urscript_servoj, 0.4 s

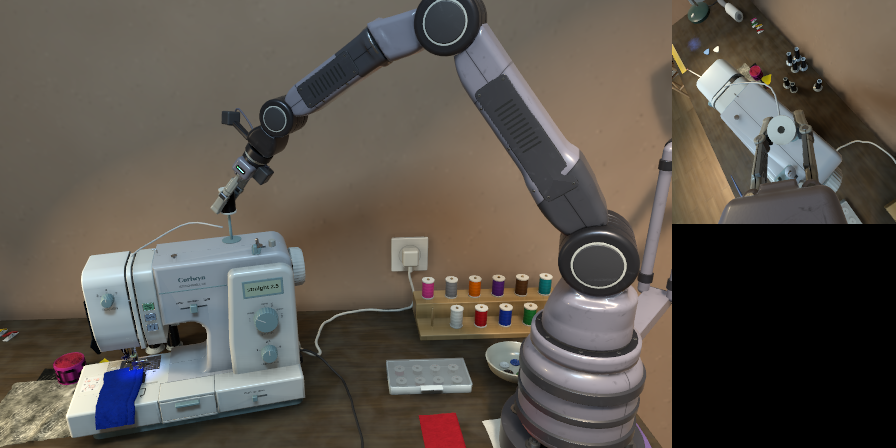R joints -22 30 93 0 17 1, 542 224 355, 59 25 -77, 37 -93 -1, 25. Camera -229 705 652, 67 -65 -36, -70 -71 -4
servoj([-0.3925, 0.5285, 1.6228, 0.0006, 0.2939, 0.0115])
rq_move(187)

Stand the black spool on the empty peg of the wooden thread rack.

servoj([-0.3943, 0.5199, 1.6046, -0.0050, 0.3217, 0.0179])
rq_move(254)
